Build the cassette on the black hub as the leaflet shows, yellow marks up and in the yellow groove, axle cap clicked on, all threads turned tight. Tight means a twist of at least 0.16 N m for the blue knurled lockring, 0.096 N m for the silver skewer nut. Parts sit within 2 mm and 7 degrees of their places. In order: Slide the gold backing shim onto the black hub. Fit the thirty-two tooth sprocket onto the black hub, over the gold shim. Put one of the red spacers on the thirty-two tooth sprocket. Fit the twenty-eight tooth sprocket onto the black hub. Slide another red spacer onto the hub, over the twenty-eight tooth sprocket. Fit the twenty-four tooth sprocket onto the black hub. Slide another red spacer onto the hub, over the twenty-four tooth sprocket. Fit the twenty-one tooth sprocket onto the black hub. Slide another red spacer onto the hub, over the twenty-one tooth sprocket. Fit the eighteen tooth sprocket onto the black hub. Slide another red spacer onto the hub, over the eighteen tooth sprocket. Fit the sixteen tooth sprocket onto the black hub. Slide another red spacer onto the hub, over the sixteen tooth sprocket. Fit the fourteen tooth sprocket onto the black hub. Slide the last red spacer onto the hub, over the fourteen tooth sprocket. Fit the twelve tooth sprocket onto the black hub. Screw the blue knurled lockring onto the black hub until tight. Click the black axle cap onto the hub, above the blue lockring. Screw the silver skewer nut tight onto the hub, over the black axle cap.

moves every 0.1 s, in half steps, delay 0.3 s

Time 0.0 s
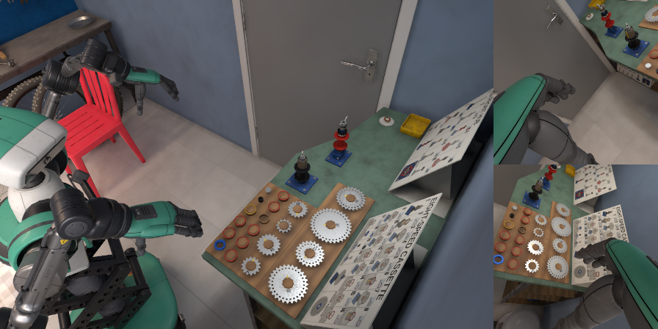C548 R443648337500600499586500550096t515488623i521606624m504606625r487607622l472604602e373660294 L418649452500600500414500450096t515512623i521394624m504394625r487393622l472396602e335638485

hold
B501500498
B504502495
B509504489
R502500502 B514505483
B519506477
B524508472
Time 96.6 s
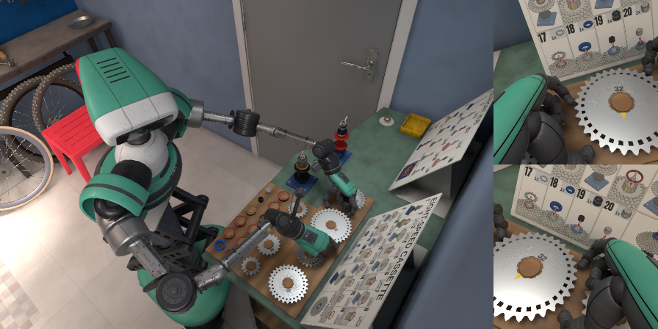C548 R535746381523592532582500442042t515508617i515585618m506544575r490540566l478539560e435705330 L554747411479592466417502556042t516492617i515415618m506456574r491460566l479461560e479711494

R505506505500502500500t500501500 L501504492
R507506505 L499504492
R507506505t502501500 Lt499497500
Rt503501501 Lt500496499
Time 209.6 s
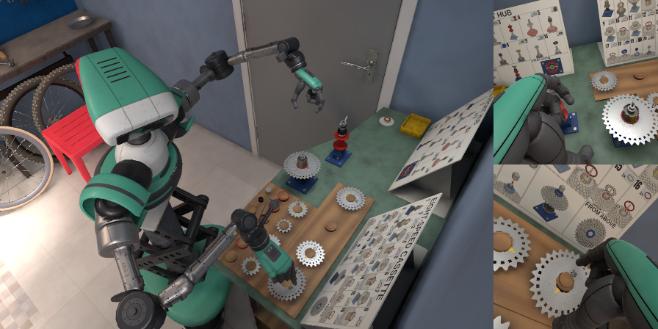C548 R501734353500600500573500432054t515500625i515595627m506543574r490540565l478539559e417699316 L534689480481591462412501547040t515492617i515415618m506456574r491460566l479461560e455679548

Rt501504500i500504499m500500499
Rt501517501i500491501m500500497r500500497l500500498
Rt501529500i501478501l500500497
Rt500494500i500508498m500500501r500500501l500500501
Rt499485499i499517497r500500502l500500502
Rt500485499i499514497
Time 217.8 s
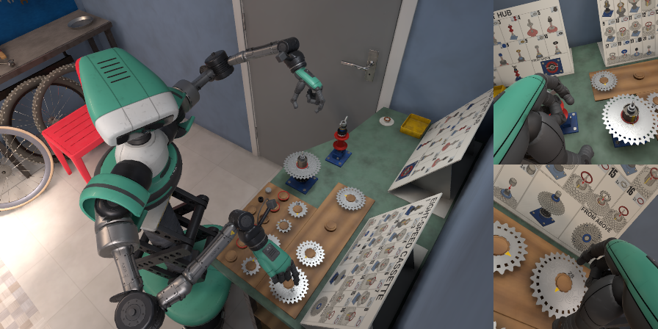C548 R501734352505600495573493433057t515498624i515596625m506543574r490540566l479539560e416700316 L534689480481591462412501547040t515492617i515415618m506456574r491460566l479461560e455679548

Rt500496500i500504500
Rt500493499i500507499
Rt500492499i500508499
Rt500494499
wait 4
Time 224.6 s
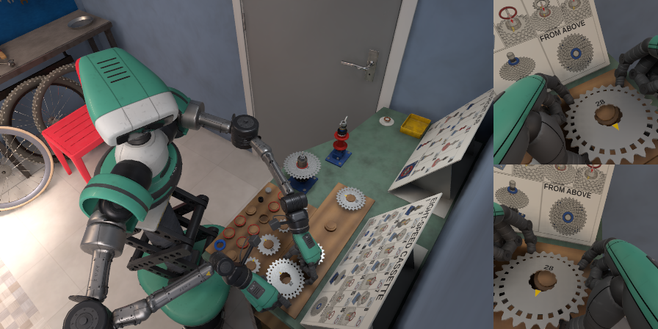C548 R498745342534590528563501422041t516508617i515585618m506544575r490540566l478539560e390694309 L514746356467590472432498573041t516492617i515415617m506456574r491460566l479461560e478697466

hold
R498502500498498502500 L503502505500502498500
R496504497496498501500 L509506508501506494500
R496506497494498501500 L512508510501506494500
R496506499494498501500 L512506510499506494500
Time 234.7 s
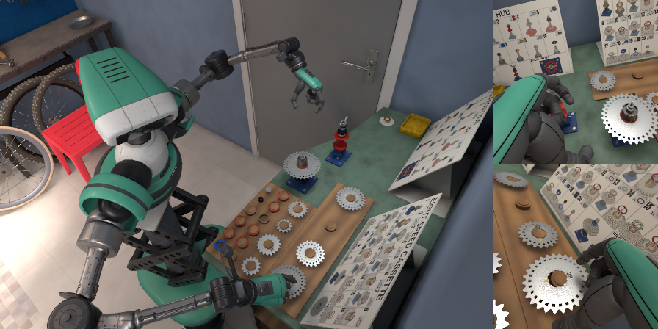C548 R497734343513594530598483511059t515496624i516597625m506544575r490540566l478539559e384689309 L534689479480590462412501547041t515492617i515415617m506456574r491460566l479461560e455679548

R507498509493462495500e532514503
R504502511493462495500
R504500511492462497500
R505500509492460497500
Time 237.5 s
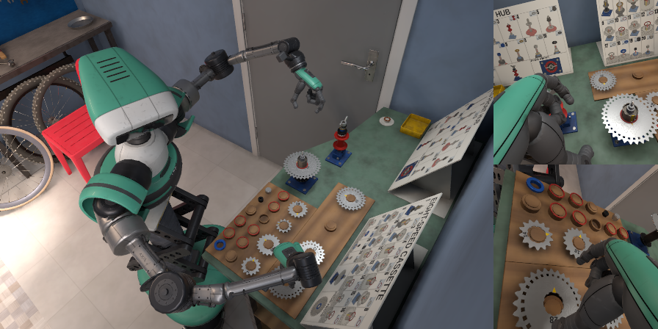C548 R503735354500600500464500593059t515496624i516597625m506544575r490540566l478539559e435698328 L534689480480590462412501547041t515492617i515415617m506456574r491460566l479461560e455679548

R498520502
R500512500
R500508500498500500500
R500508500
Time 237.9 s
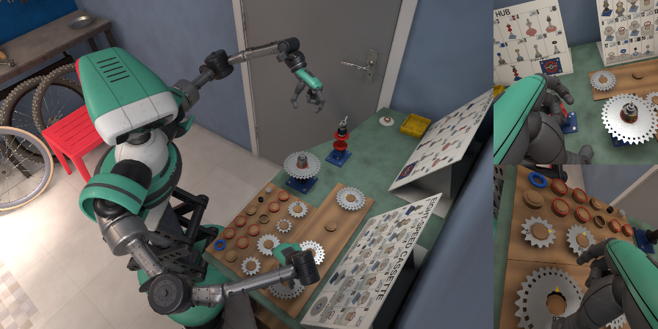C548 R503737355502600496464504593059t515496624i516597625m506544575r490540566l478539559e434699327 L534689480480590462412501547041t515492617i515415617m506456574r491460566l479461560e455679548

R500508500
R500510500
R500510500
R500508500
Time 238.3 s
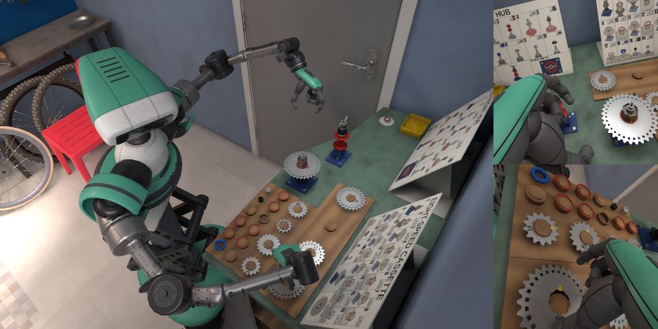C548 R503739355502600495464505593059t515496624i516597625m506544575r490540566l478539559e434699327 L534689480480590462412501547041t515492617i515415617m506456574r491460566l479461560e455679548

R500506498
R500504498
R501502496
R501500496
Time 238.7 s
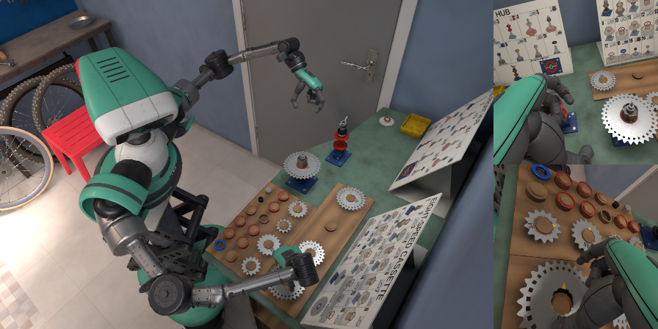C548 R503741355502600495464505593059t515496624i516597625m506544575r490540566l478539559e434700327 L534689479480590462412501547041t515492617i515415617m506456574r491460566l479461560e455679548

R501500496
R501500496
R501500494
R503498494
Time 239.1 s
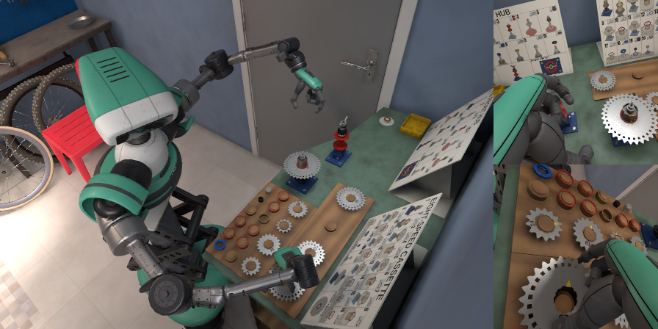C548 R503742354502600495464505593059t515496624i516597625m506544575r490540566l478539559e434700327 L534689480480590462412501547041t515492617i515415617m506456574r491460566l479461560e455679548

R503498494
R501500494
R501500496
R501498496
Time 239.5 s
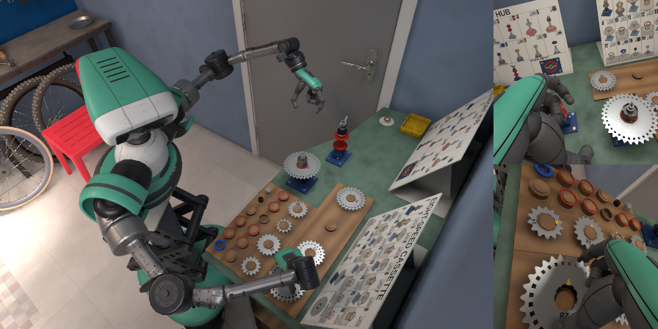C548 R503742353502600495464505593059t515496624i516597625m506544575r490540566l478539559e434700328 L534689479480590462412501547041t515492617i515415617m506456574r491460566l479461560e455679548

R500494498
R500492502
R499488504e499490496
R497486504
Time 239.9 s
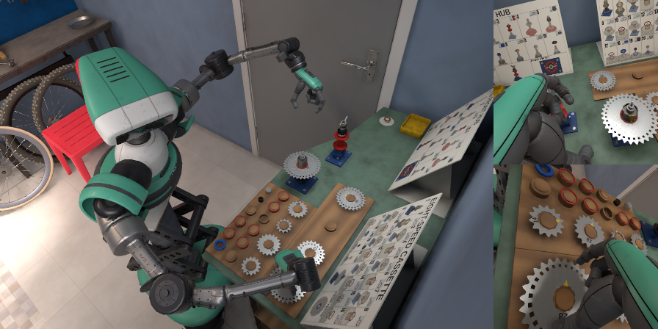C548 R504742352502600495464505593059t515496624i516597625m506544575r490540566l478539559e434700328 L534689480480590462412501547041t515492617i515415617m506456574r491460566l479461560e455679548

R497480504
R497474506
R497472508
R497476506
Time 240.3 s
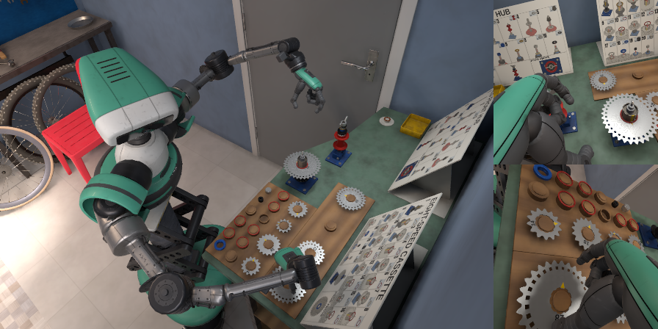C548 R503739352502600495464505593059t515496624i516597625m506544575r490540566l478539559e434699327 L534689480480590462412501547041t515492617i515415617m506456574r491460566l479461560e455679548

R497486504
hold
hold
R500500500
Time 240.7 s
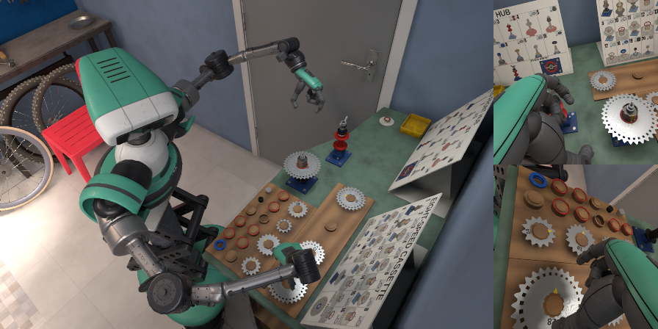C548 R503734354502600495464505593059t515496624i516597625m506544575r490540566l478539559e434697327 L534689480480590462412501547041t515492617i515415617m506456574r491460566l479461560e455679548

hold
Ri500501500
Rt500497500i500504500
Rt500494500i500507499
Rt500492499i500507498
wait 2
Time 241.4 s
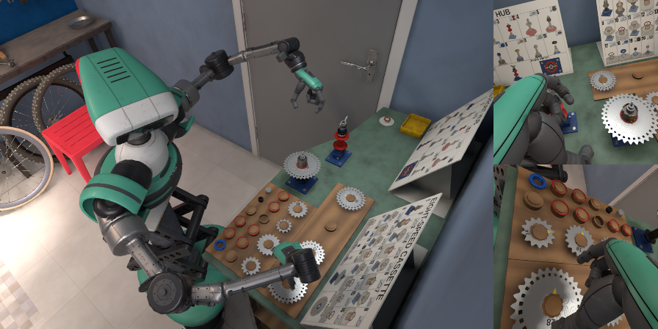C548 R503734354502600495464505593062t515495624i515600625m506544575r490540566l478539559e434697327 L534689480480590462412501547041t515492617i515415617m506456574r491460566l479461560e455679548

hold
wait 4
R498498498502508500500t500501501i500494502 L498500486
R499500496504518503500t500507501i500486502 L495500469
R497502493506528503500t500512502i500482497 L491500456500502498500
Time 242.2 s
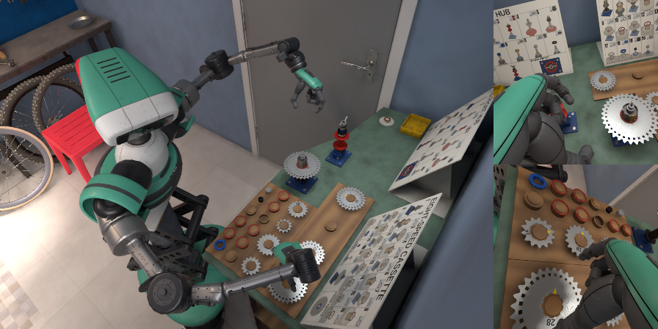C548 R503734354502600495464505593072t515488623i515606623m506544575r490540566l478539559e434697327 L534689480480590462412501547041t515492617i515415617m506456574r491460566l479461560e455679548

R497502491508532503500t500514501i500487494 L492500450
R496500489508536503500i500496496 L492504442500504500500
R495502491508536503500i500499496 L491506436
R495502491508538503500t500501497 L489508431500504500500
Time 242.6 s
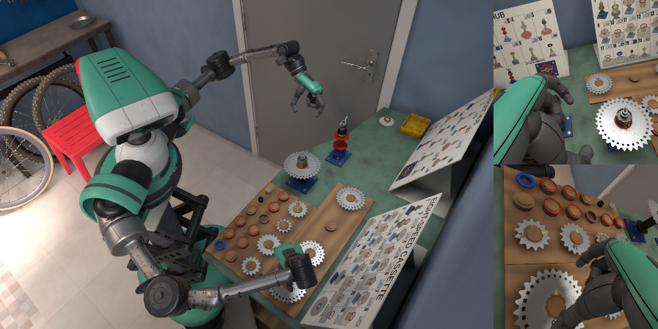C548 R503734353500600498478502598055t515496624i515588623m506544575r490540566l478539559e432698325 L533689473481591463412501548041t515492617i515415617m506456574r491460566l479461560e456679547

R496502489508538503500t500502496 L487508431e519492481
R496502489508538503500t500505494e461498477 L487512431500502500500
R495502491508538501500t500505501i500495500m500500499 L487512431500502500500
R495500491508538501500t500499500i499500500m500500499 L489514431500504500500
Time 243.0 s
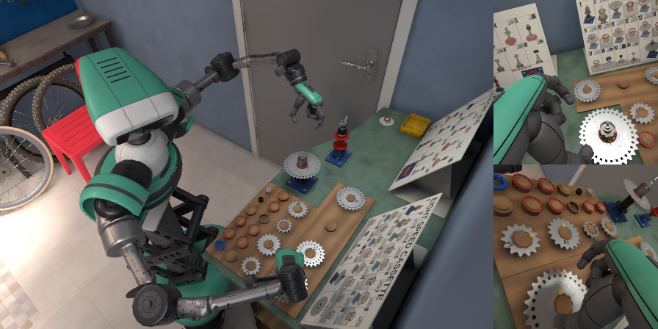C548 R502735351497600503504497600045t515504624i516585618m506544575r490540566l478539559e426700321 L531690460479591463414501550041t515492617i515415617m506456574r491460566l479461560e461679543

R493502491508538503500t500501498i499500500 L489518433500506498500
R496502489508538503500t498500495m500500501 L489520433500506498500
R495504491510536504500t499501496i500501500m500500501 L489522433500506500500
R495502491510536504500 L489522433
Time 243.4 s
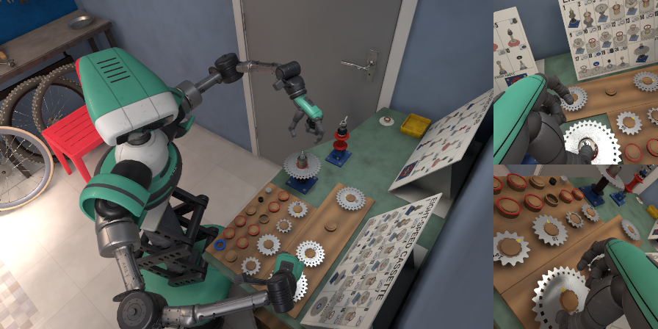C548 R501735350497600510531492595041t516507622i515584618m506544574r490540566l478539559e418700317 L529693445478591464415500552041t515492617i515415617m506456574r491460566l479461560e466678538

R495502491508538503500 L491524434500504500500
R493502491508538503500 L489524435500504500500
R493502491508538503500 L489524435498504500500e520498465
R493502491508538503500 L491524436498504498500
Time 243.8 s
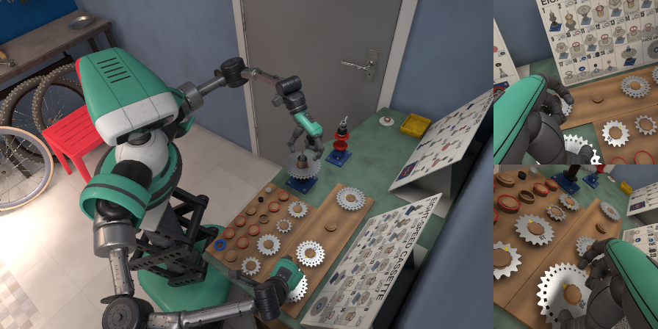C548 R500736348497599515552488584041t515508617i515585618m506544575r490540566l478539559e410699314 L527697433477591465417500555041t515492617i515415617m506456574r491460566l479461560e471678531

R495502491508538501500 L491524434500504498500
R495502491508536501500 L489526433500504500500
R493502491508536503500 L489524433500504500500
R493502491508538503500 L491524436
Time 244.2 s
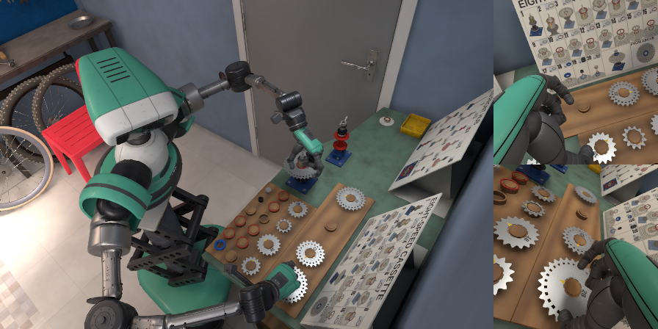C548 R499736346500598521576486563041t515508617i515585618m506544575r490540566l478539559e401697311 L525703418477591466419501558041t515492617i515415617m506456574r491460566l479461560e476678523

R493502491508538503500 L489524435500504500500
R495502491508538503500 L489524435498504500500
R495500491508536503500 L489524433498504500500e513502449
R495500493508536503500 L489524433500504498500
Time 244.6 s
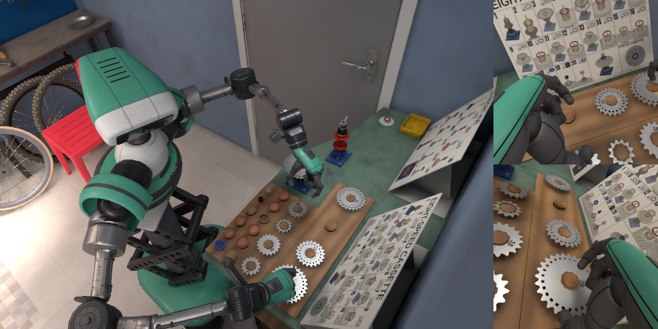C548 R498737344505596526590485540041t515508617i515585618m506544575r490540566l478539559e393694310 L523709404475591467420500560041t515492617i515415617m506456574r491460566l479461560e480680513

R493502493508538503500 L489522435500504498500
R493502491508538503500 L489524435
R493502491508538503500 L491524436500502500500
R493502493507538505500 L491524434500504500500
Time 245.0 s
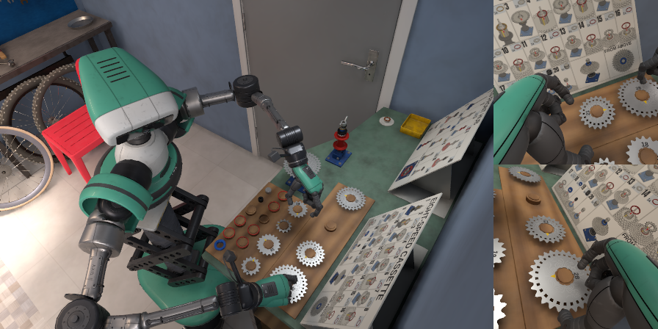C548 R498737343509595529597486518041t515508617i515585618m506544575r490540566l478539559e388691309 L521713392474591468422500563041t515492617i515415617m506456574r491460566l479461560e483681502

R493502493507538505500 L491526434498504500500
R495502493508536503500 L490528438498504498500e497508443
R495502493508536503500 L489530443500504498500e495506446
R495502493508538503500 L491534448500504500500e492512448
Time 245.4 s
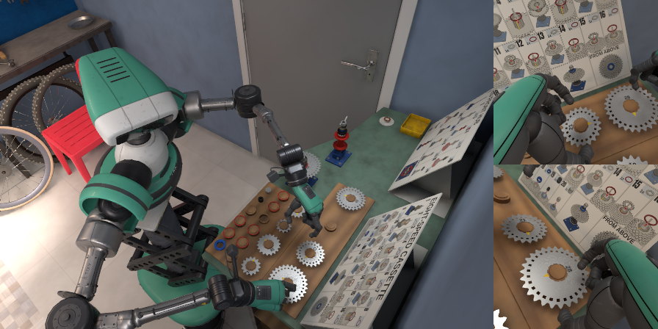C548 R496738341515594531599488490041t515508617i515585618m506544575r490540566l478539559e383688309 L518718379473591469424500565041t515492617i515415617m506456574r491460566l479461560e484683490

R493502493508538503500 L492538452500504500500
R495502493508538503500 L494544463500504500500
R495502493507538505500 L496546473
R495502495508536503500 L499546482498502498500
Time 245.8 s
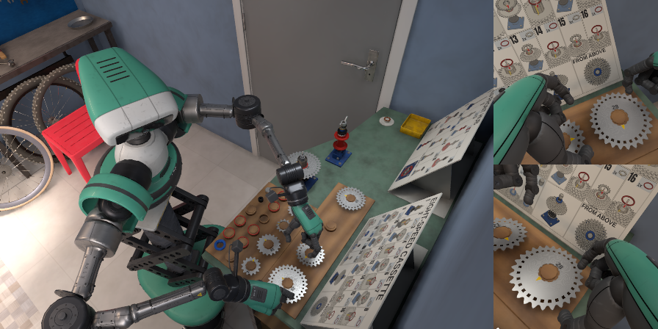C548 R496738339522593531591492460041t515508617i515585618m506544575r490540566l478539559e382687309 L516726365472591470427500568041t515492617i515415617m506456574r491460566l479461560e483685478

R495500495506532503500 L498540488
R497500495506526503500 L499534494500502500500
R498500498504518503500 L498526498
R498500498502510500500 L500514498
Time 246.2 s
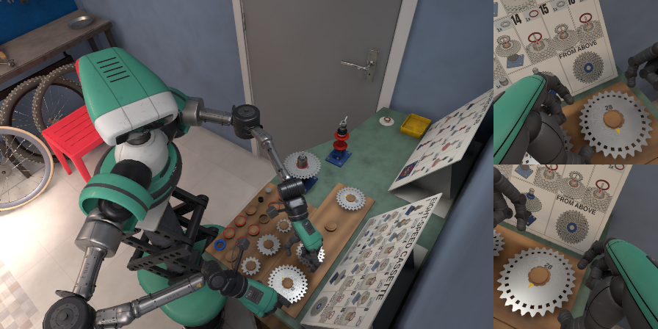C548 R495739338527592529578497438041t515508617i515585618m506544575r490540566l478539559e382688309 L516735360472591470428501570041t515492617i515415617m506456574r491460566l479461560e481690471

L500504500
hold
hold
R502514502500500502500 L502514502
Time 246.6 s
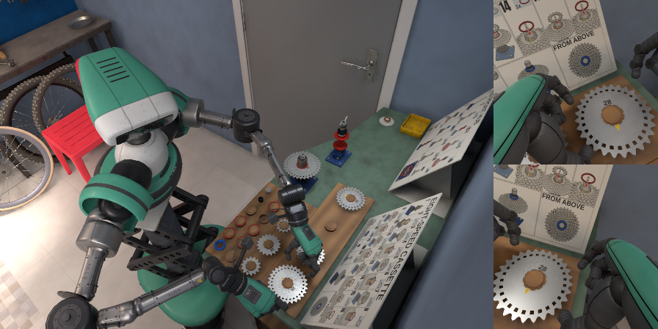C548 R494739337530591528571499429041t515508617i515585618m506544575r490540566l478539559e383688309 L515740359472591471429500570041t515492617i515415617m506456574r491460566l479461560e480693469

R504528503 L502528502
R504530503 L502532500
R502524502 L502522500
R501516504 L498514498
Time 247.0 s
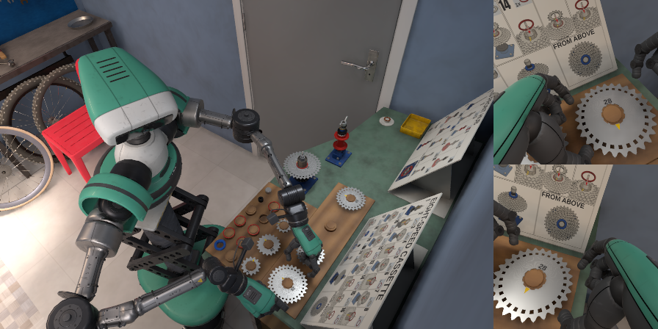C548 R494741337529591528570499429041t515508617i515585618m506544575r490540566l478539559e384689309 L516742359472591471429500570041t515492617i515415617m506456574r491460566l479461560e480694470

R501510506 L494510497e500498498
R505504507 L493506495
R505502505 L495502495
R504500503
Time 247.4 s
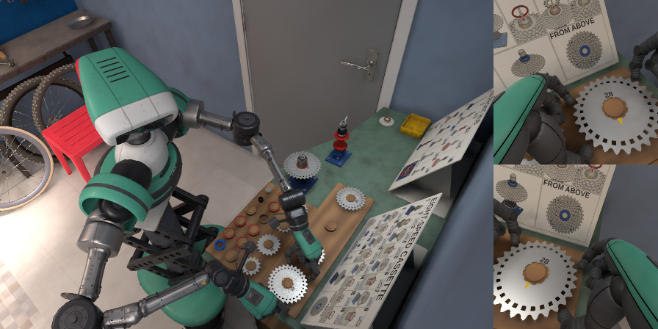C548 R495745338529591528570499429041t515508617i515585618m506544575r490540566l478539559e385691309 L516746359472591471429500570041t515492617i515415617m506456574r491460566l479461560e480697469

hold
Rt501500500
hold
R502500502
R506500503 L498500498
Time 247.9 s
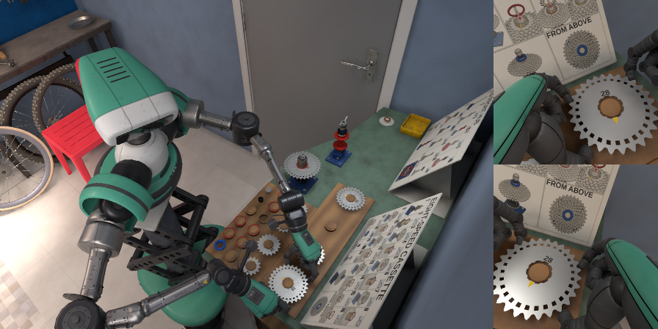C548 R496746339529592528570499429041t515508617i515585618m506544575r490540566l478539559e386692309 L515747358472591471429500570041t515492617i515415617m506456574r491460566l479461560e480696468

R510498504502500500500 L501500496
R510498504502500498500 L501500494498500502500t501500501
R506498503503500496500 L499500496497500504500
R503498505504500499500 L497498495499498506500
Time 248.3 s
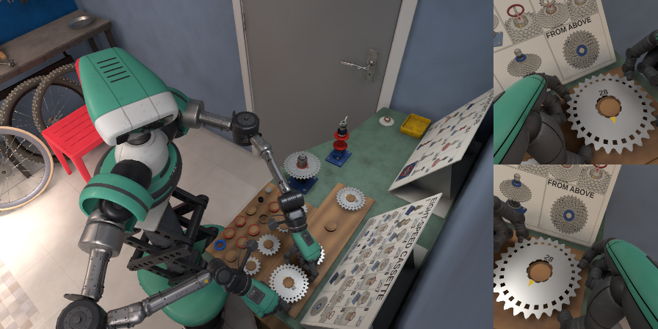C548 R496746339529591528570500429041t515508617i515585618m506544575r490540566l478539559e387692309 L515747358472591471429500570041t515492617i515415617m506456574r491460566l479461560e480696468

R503496505506500499500 L493496495499498506500
R505492505506500501500 L495494495501500504500
R505492505504500503500e508494499 L496494497t500500499
L498494498502500502500
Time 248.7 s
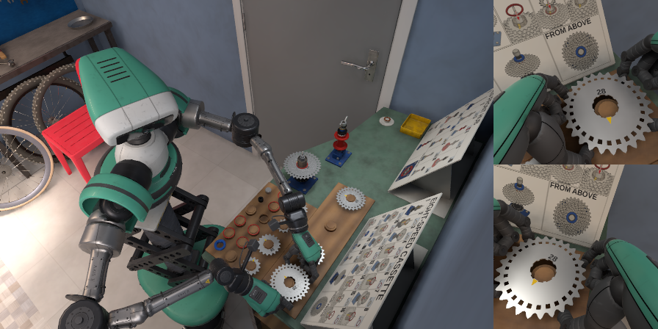C548 R498746340530590531570501429041t515508617i515585618m506544575r490540566l478539559e388693309 L514746357469590470429498570041t515492618i515415617m506456574r491460566l479461560e479697467

hold
Li500500501
hold
hold
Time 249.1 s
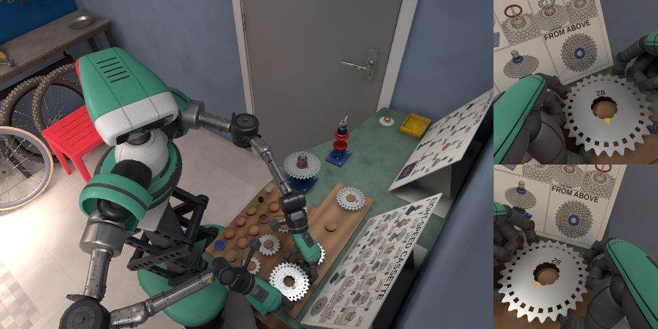C548 R499744341529590533570503429041t515508617i515585618m506543574r490540566l478539559e389692309 L514746357467590471428497570041t515492617i515414617m506456574r491460566l479461560e479696466

R500490502i501500500 L498490500i500501500
R500480500 L498480500
R500466500502500500500 L498466500
R500454500502498502500 L498454500502500502500i501501500
R502434500502496502500 L498434500504498503500t500500501
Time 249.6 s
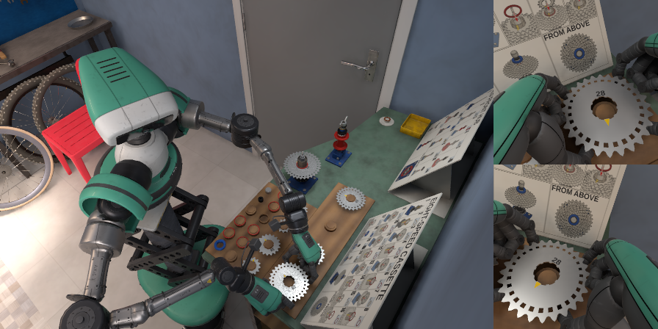C548 R498744341529590533570503429041t515508617i515585618m506543574r490540566l478539559e389692309 L514745357467590471428496570041t515492617i515414618m506456574r491460566l479461560e479696466

R502416498503496505500 L498416500504498503500
R502400500 L498402502504498503500e501446496
R503396507503496505500 L499398508503496505500m499501501e500442498
R507398521504496503500 L502400523e504448513
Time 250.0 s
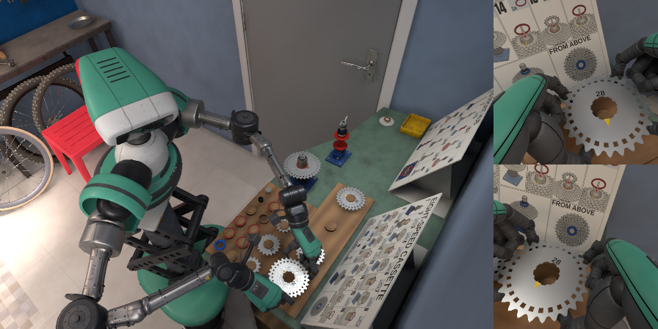C548 R499735341528590534571505430041t515508617i515585618m506543574r490540566l478539559e388690309 L514736357466590472428495569041t515492617i515414618m506456574r491460566l479461560e479692466

R511406540502496502500 L507408542502496502500t501500499
R517426566500494500500 L511428569502494500500t500500499i501501499
R522448585500490500500 L516450588500492500500
R522472597500490500500t501501499 L518474600500494500500m500499500e514490598
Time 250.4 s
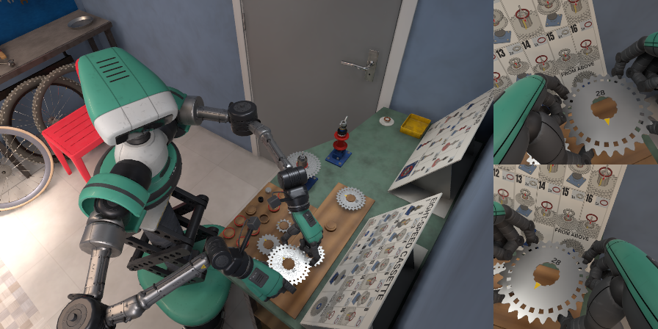C548 R499715342525589537572508432041t515508617i515585618m506543574r490540566l478539559e392688309 L514715359465590473426492567041t515492618i515414618m506457575r491460566l479461560e480681467

R524486601500492500500 L519488605500494500500
R523496603500492500500 L519496607500494500500m501499500
R523498603500492500500e583504536 L519500607500494502500
R523498603500492500500t501500500i500499500e581500540 L519502607502494502500i500501501
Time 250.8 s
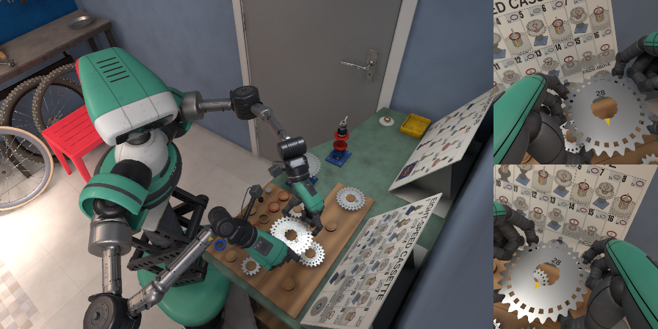C548 R502704355523589538576509435041t515508617i515585618m506543574r490540566l478539559e406690311 L516705372467590471423492563041t515492617i515415617m505457574r491460566l479461560e483676482

R523498603500492500500e580500546 L519502607502494500500
R521500603500494500500e577502551 L519502607500494500500m500500501e480504586
R521498603500494500500t500500501e574498557 L519502605500494500500
R521498603500492500500e569496562 L519500607502494500500
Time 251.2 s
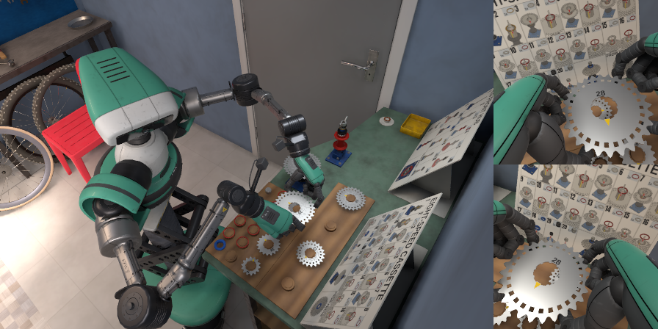C548 R508703379520590539579509440041t515509616i515585618m506544574r490540566l478539559e423692318 L521704396468590469420491559041t515492617i515415617m506456574r491460566l479461560e483678502

R524500601500492500500e564496566 L519502607502494500500
R524500601500492498500t501500500e559494569 L519502605500494500500
R522500601502494498500e555492570 L519502605500494500500i501500500
R522500601502494498500e551490573 L519500605502494500500
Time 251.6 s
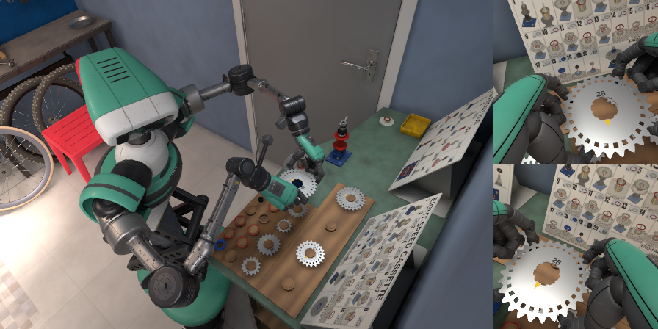C548 R512703397518590540582509443041t515508617i515585618m506543574r490540566l478539559e439691330 L524704415470590468417492555041t515492617i515415618m506457574r491460566l479461560e478679519

R522500599500492500500e544490574 L517502602502494502500
R520500588500492500500e535492569 L515504590500494502500t501499501m500500501
R516506574500494498500m499500500e525496557 L512508575500494500500
R509522552500496498500 L509522554
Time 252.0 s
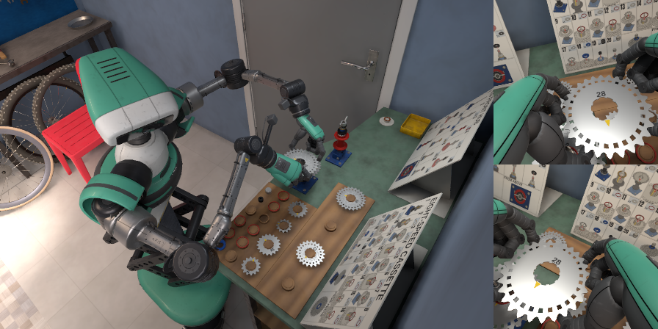C548 R517703418516590541584509447041t515508617i515585618m506543574r490540566l478539559e450690344 L528704437471590466414492551041t515492617i515415618m506456574r491460566l479461560e470681533

R507534534 L507536534502498500500
R504546515500498500500m500500501 L504548515i500500499
R501548504 L501550504500498500500t502499499
R500546500502498498500t500501500 L498546500
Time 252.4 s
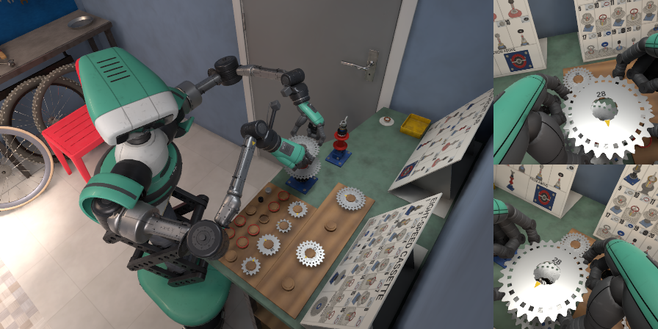C548 R521705436514590542587509451041t515508617i515585618m506543574r490540566l478539559e456689356 L532706455473590465412492547041t514492618i515415618m506457575r491460566l479461560e464682541

R498536500 L498536500500498500500
R498520500500498500500i501500501m501500501 L498520500
hold
Li500500501m499499500
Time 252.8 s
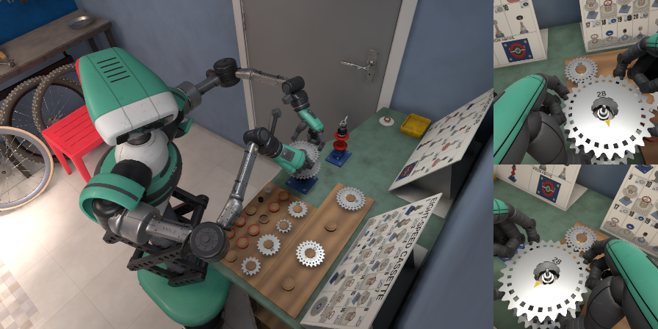C548 R522713438514590542587509452041t515508617i515585618m505543574r490540566l478539559e456694357 L532714457473590465412491546040t515491617i515415617m506457575r491460566l479461560e462685543

Rt500499500i501499500 Lt501500500
R500500500 L500502498
R502506500499498494500 L500506498499498494500
R504512503496498489500i501498499 L501510496498498489500
R504514503496498487500m500501500 L498510498496498487500m500501500
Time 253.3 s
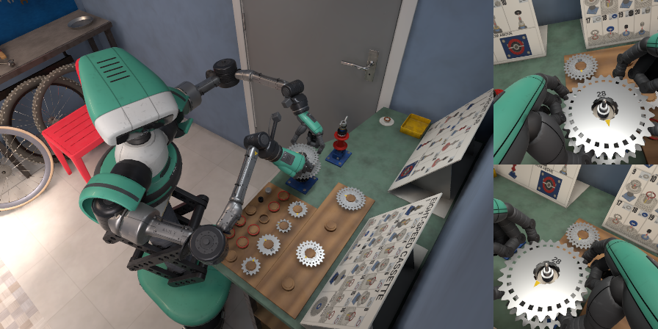C548 R522717438514590542588509453041t515508617i515586619m506543575r490540566l478539559e455695356 L532718457473590465412491546041t516491617i515415618m506456574r491460566l479461560e462686543

R502510502498498488500i500498499 L498508498496498489500t501500500m501501500
R500506502 L498506498t501500500
R500502502498498498500
Rm499500501 Li500500499m500500501
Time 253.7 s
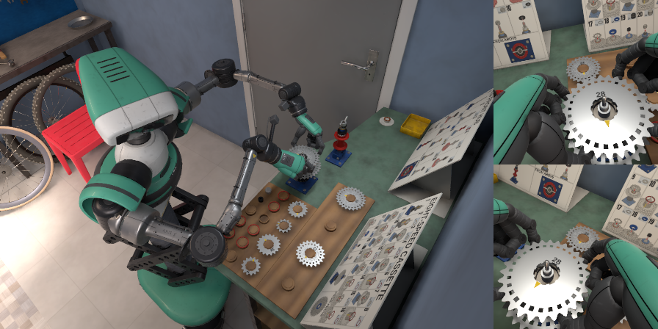C548 R523719438518590541588503453042t515508617i515586618m507543574r490540566l478539559e455696356 L532720457479590463411497545041t515492617i515415618m505456574r491460566l479461560e460687545

Rt500501500
Ri501499501e500494498
R498502502502502498500 L500500498502502498500
R498504500503504496500 L501502496502504498500t502499500
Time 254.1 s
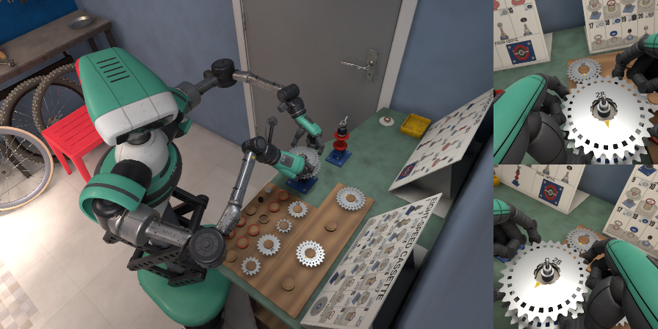C548 R523720438520589540589500454042t515508617i515585617m506544574r490540566l478539559e455697355 L533721457481591462410500544041t514492617i515415618m506457574r491460566l479461560e459687545

R500506500m500499501 L501504496502504498500
R500506500 L500504498i501501501
Rm501499501
hold
